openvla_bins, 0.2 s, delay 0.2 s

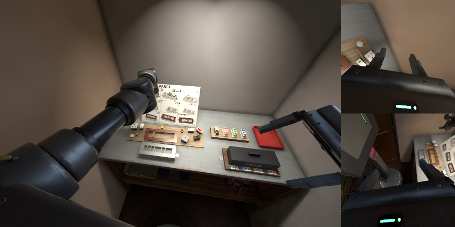R 229 84 288, -78 42 46, -2 -75 66, 110. L -265 -53 814, -78 43 46, -49 -87 0, 64. Base. Camera 793, 0 -71 -70

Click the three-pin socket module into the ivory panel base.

128 128 128 128 128 128 255 126 131 132 117 132 147 147 128 128 128
